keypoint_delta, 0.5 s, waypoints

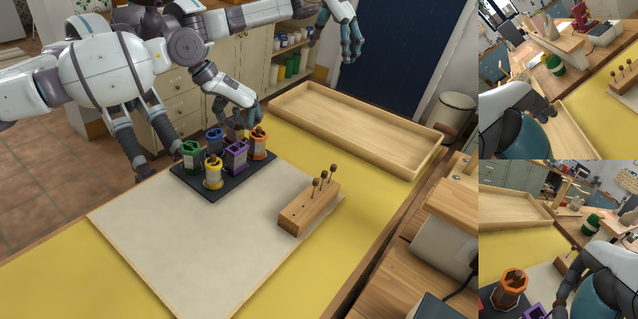R 20 486 698, 6 100 2, 97 -5 -22, 2, tips 24 41 132, 27 71 135, 9 56 79. L 291 356 954, 0 100 0, -62 0 78, 119, tips 21 14 152, 30 -130 154, 6 -130 154. Camera 651, 3 64 76, 100 -4 0

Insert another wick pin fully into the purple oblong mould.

R500559500504499499495499501t501509497i502492495m500500500 L500500500
